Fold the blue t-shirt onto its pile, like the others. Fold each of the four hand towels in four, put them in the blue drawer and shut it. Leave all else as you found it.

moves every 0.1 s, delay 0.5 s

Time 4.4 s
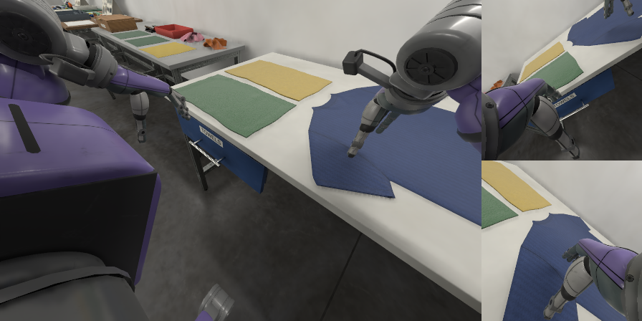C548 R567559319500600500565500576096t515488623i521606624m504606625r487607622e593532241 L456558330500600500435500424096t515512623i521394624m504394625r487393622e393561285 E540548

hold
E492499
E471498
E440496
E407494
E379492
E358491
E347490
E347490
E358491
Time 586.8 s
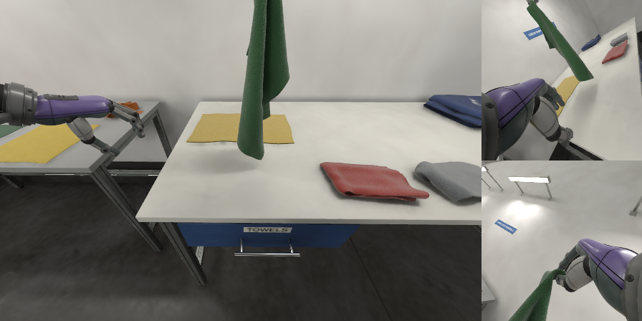C541 R516465368453557567468418547001t516543622i521559625m504558625r488553622e589499279 L435552329524594524433534434050t515486624i521421625m504421625r487420622e376537239 E500540

hold
hold
hold
hold
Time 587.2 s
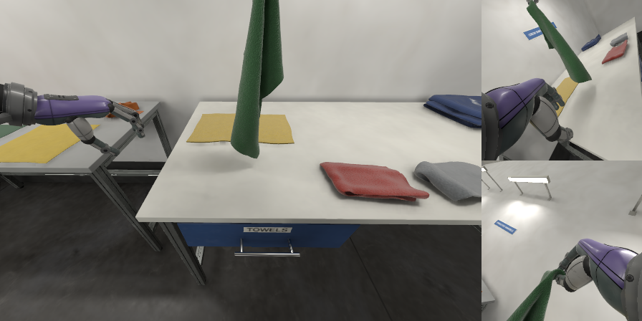C541 R516465368453557567468418547001t516543622i521559625m504558625r488553622e589499279 L435552329524594524433534434050t515486624i521421625m504421625r487420622e376537239 E500540

hold
hold
hold
hold
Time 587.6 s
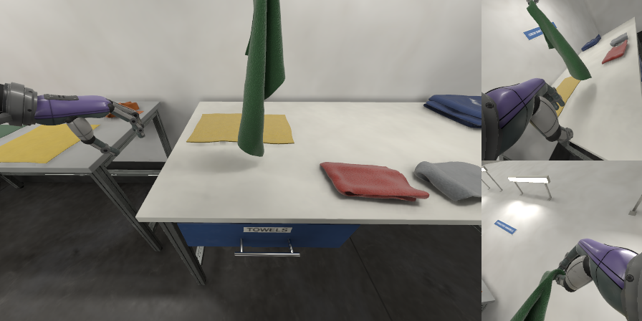C541 R516465368453557567468418547001t516543622i521559625m504558625r488553622e589499279 L435552329524594524433534434050t515486624i521421625m504421625r487420622e376537239 E500540

hold
hold
hold
hold
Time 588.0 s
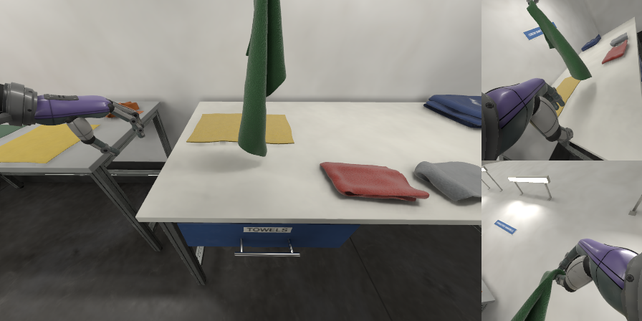C541 R516465368453557567468418547001t516543622i521559625m504558625r488553622e589499279 L435552329524594524433534434050t515486624i521421625m504421625r487420622e376537239 E500540

hold
hold
hold
hold
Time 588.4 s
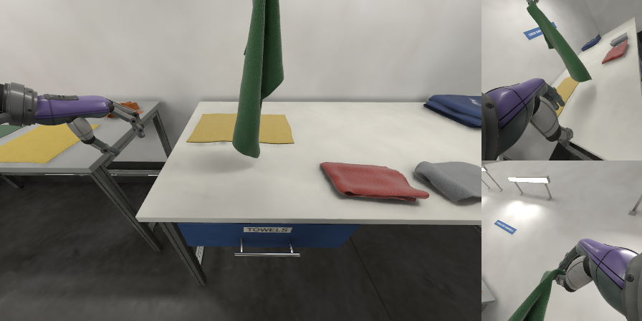C541 R516465368453557567468418547001t516543622i521559625m504558625r488553622e589499279 L435552329524594524433534434050t515486624i521421625m504421625r487420622e376537239 E500540

hold
hold
hold
hold
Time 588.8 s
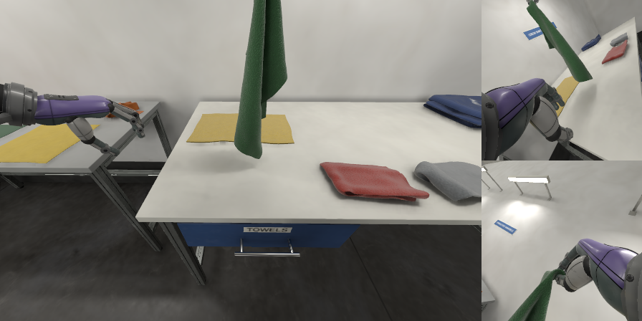C541 R516465368453557567468418547001t516543622i521559625m504558625r488553622e589499279 L435552329524594524433534434050t515486624i521421625m504421625r487420622e376537239 E500540

hold
hold
hold
hold
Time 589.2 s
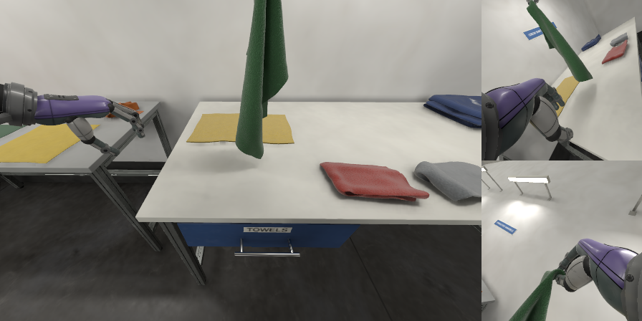C541 R516465368453557567468418547001t516543622i521559625m504558625r488553622e589499279 L435552329524594524433534434050t515486624i521421625m504421625r487420622e376537239 E500540

hold
hold
hold
hold
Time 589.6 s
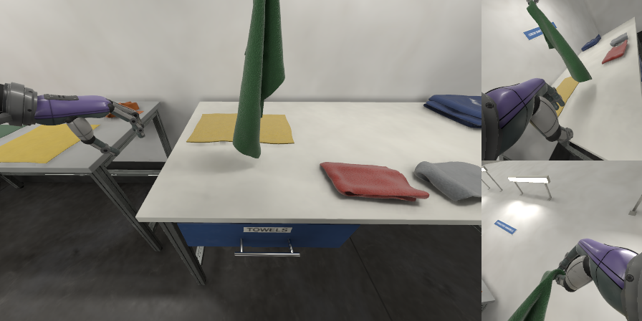C541 R516465368453557567468418547001t516543622i521559625m504558625r488553622e589499279 L435552329524594524433534434050t515486624i521421625m504421625r487420622e376537239 E500540

hold
hold
hold
hold
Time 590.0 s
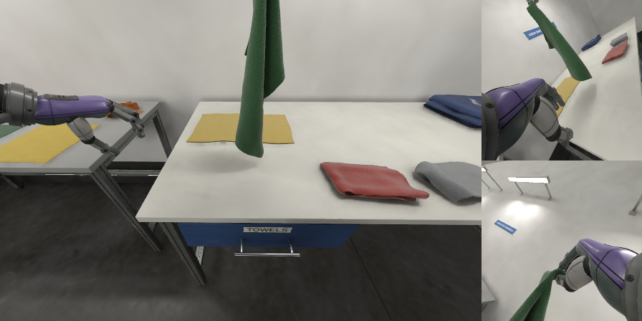C541 R516465368453557567468418547001t516543622i521559625m504558625r488553622e589499279 L435552329524594524433534434050t515486624i521421625m504421625r487420622e376537239 E500540

hold
hold
hold
hold
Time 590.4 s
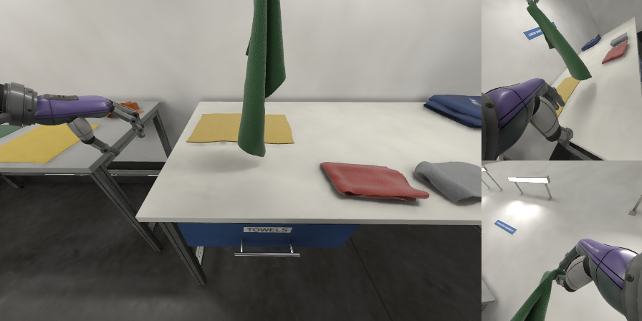C541 R516465368453557567468418547001t516543622i521559625m504558625r488553622e589499279 L435552329524594524433534434050t515486624i521421625m504421625r487420622e376537239 E500540

hold
hold
hold
hold
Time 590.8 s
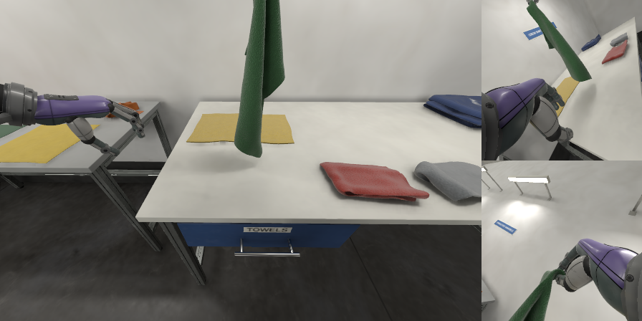C541 R516465368453557567468418547001t516543622i521559625m504558625r488553622e589499279 L435552329524594524433534434050t515486624i521421625m504421625r487420622e376537239 E500540

hold
hold
hold
hold
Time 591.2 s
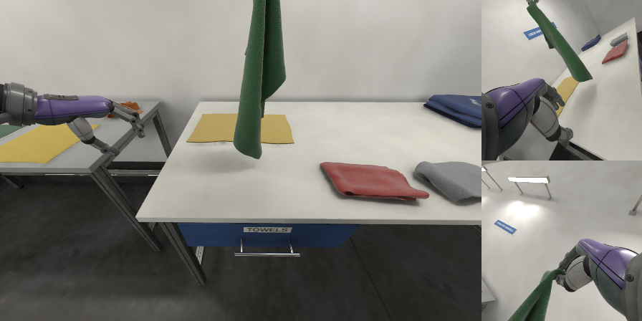C541 R516465368453557567468418547001t516543622i521559625m504558625r488553622e589499279 L435552329524594524433534434050t515486624i521421625m504421625r487420622e376537239 E500540

hold
hold
hold
hold
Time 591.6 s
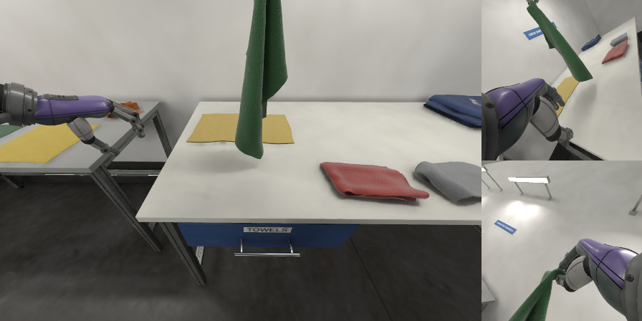C541 R516465368453557567468418547001t516543622i521559625m504558625r488553622e589499279 L435552329524594524433534434050t515486624i521421625m504421625r487420622e376537239 E500540

hold
hold
hold
hold
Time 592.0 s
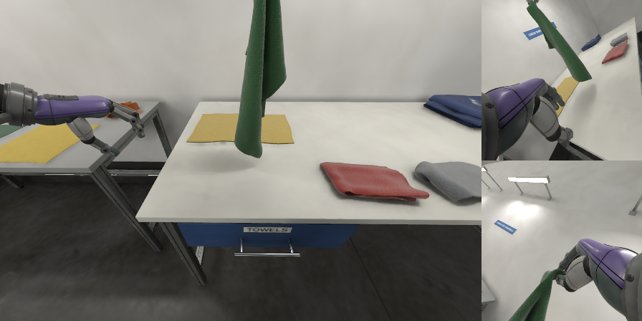C541 R516465368453557567468418547001t516543622i521559625m504558625r488553622e589499279 L435552329524594524433534434050t515486624i521421625m504421625r487420622e376537239 E500540

hold
hold
hold
hold
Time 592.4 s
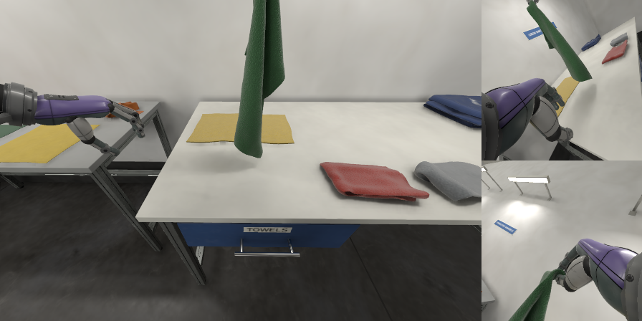C541 R516465368453557567468418547001t516543622i521559625m504558625r488553622e589499279 L435552329524594524433534434050t515486624i521421625m504421625r487420622e376537239 E500540

hold
hold
hold
hold
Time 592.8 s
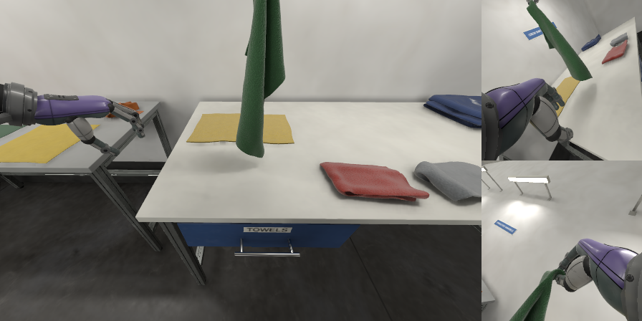C541 R516465368453557567468418547001t516543622i521559625m504558625r488553622e589499279 L435552329524594524433534434050t515486624i521421625m504421625r487420622e376537239 E500540

hold
hold
hold
hold
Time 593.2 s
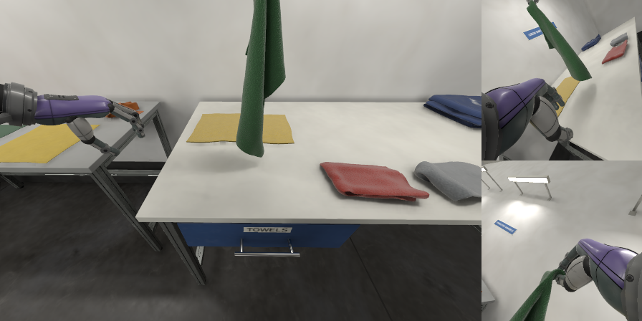C541 R516465368453557567468418547001t516543622i521559625m504558625r488553622e589499279 L435552329524594524433534434050t515486624i521421625m504421625r487420622e376537239 E500540

hold
hold
hold
hold
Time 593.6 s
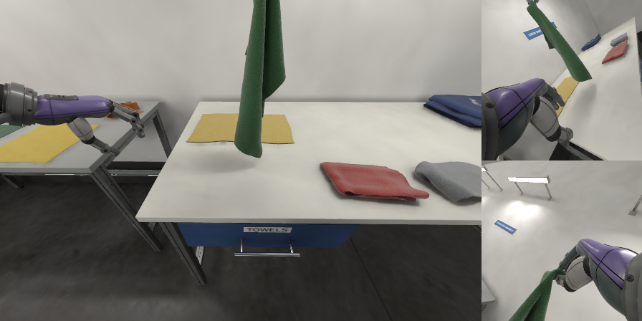C541 R516465368453557567468418547001t516543622i521559625m504558625r488553622e589499279 L435552329524594524433534434050t515486624i521421625m504421625r487420622e376537239 E500540

hold
R500500499503498496500 L505496500503503502500
R500500499506495493500 L511492500507506504500
R501500500507494492500 L514490500509508505500
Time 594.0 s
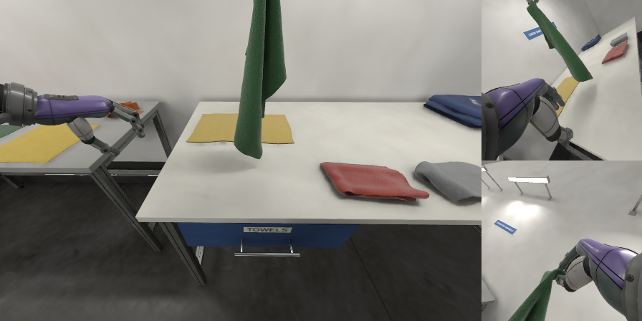C541 R516465368453557567468418547001t516543622i521559625m504558625r488553622e589499279 L435552329524594524433534434050t515486624i521421625m504421625r487420622e376537239 E500540

R501500500507494492500 L514490500509508505500
R500500500506495492500 L513490500508508505500
R500500500506495492500 L514490499509508505500r500501500
R500499500507494492500 L514489499509508505500
R501500500507494492500 L513489500509507505500
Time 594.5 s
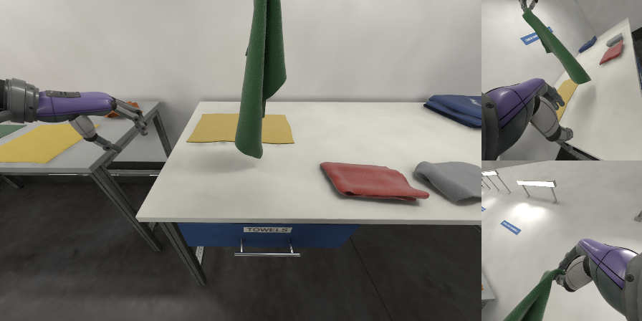C541 R516465368454556569459418540001t516543622i521559625m504558625r488553622e589501280 L438549329522593530427536442050t515486624i521421625m504421625r487420622e377538241 E500540

R501500500507494492500 L513490500508507505500
R500500500507494492500 L514491499508508505500
R500500500507495492500 L514490500509508505500
R501500500506495492500 L513491500509508505500t500498500i500501500m500501500
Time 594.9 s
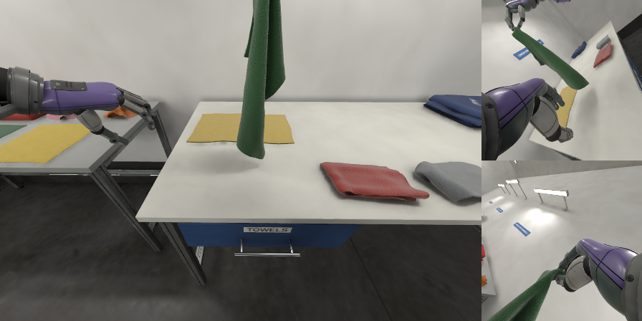C541 R516465368455555570446421528001t516543622i521559625m504558625r488553622e588503282 L444545329519590539418536456050t515486624i521421625m504421625r487421622e378539244 E500540

R500500499506495492500 L513490499508508505500t500499500
R500500499507495492500 L513490500508507505500e504497510
R500500500507494492500 L513490500509507505500e505498511
R500500500506494492500 L513490500509508505500e505500511
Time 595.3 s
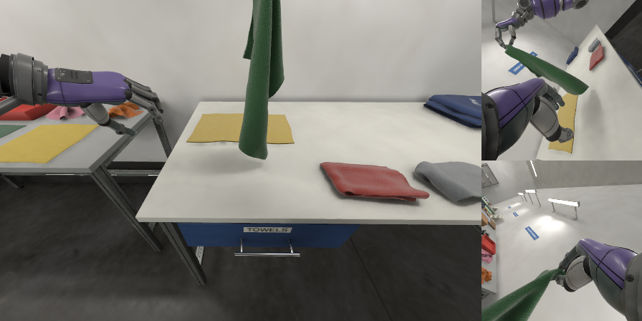C541 R517465368456553572435425515001t516543622i521559625m504558625r488553622e585505284 L450541329517586549411535470050t515486624i521421625m504421625r487421622e380540249 E500540

R500500500506494492500 L515490500512507504500
R501499500507495492500 L517489501515506502500
R500500499507495492500 L518488501516506502500
R500500500507495492500 L517488501516506502500
